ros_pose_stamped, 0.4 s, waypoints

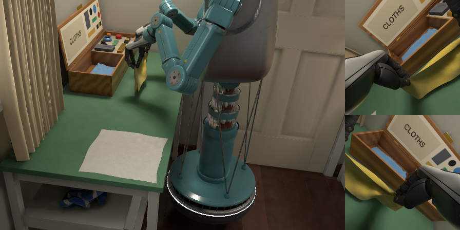R 409 -97 860, 0 1 -100, 100 2 0, 0, tips 16 32 124, 21 47 124, 5 46 125. L 406 88 863, 0 0 -100, -100 -2 0, 0, tips 15 -38 125, 22 -51 126, 5 -51 125. Base. Camera 97 1497 1493, 8 -85 -52, -99 -14 7
right_pose: {position: {x: 0.4093, y: -0.0974, z: 0.8603}, orientation: {x: -0.700, y: -0.714, z: -0.003, w: 0.001}}
right_gripper: {position: 0.0000}
right_thumb: {thumb_x: 0.0159, thumb_y: 0.0317, thumb_z: 0.1243}
right_index: {index_x: 0.0206, index_y: 0.0467, index_z: 0.1244}
right_middle: {middle_x: 0.0047, middle_y: 0.0459, middle_z: 0.1254}
left_pose: {position: {x: 0.4057, y: 0.0875, z: 0.8625}, orientation: {x: -0.713, y: 0.701, z: 0.000, w: 0.002}}
left_gripper: {position: 0.0000}
left_thumb: {thumb_x: 0.0153, thumb_y: -0.0378, thumb_z: 0.1254}
left_index: {index_x: 0.0219, index_y: -0.0512, index_z: 0.1259}
left_middle: {middle_x: 0.0046, middle_y: -0.0514, middle_z: 0.1255}
base: {forward: 0.0000, left: 0.0000, turn_left: 0.000}

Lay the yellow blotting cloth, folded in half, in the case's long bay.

right_pose: {position: {x: 0.4088, y: -0.0959, z: 0.8610}, orientation: {x: -0.700, y: -0.714, z: -0.002, w: -0.001}}
right_thumb: {thumb_x: 0.0160, thumb_y: 0.0443, thumb_z: 0.1207}
right_index: {index_x: 0.0200, index_y: 0.0396, index_z: 0.1214}
right_middle: {middle_x: 0.0049, middle_y: 0.0417, middle_z: 0.1232}
left_pose: {position: {x: 0.4051, y: 0.0894, z: 0.8627}, orientation: {x: -0.713, y: 0.701, z: -0.001, w: 0.002}}
left_thumb: {thumb_x: 0.0163, thumb_y: -0.0561, thumb_z: 0.1187}
left_index: {index_x: 0.0201, index_y: -0.0393, index_z: 0.1215}
left_middle: {middle_x: 0.0047, middle_y: -0.0469, middle_z: 0.1234}
base: {forward: 0.0030, left: -0.0119, turn_left: 0.000}
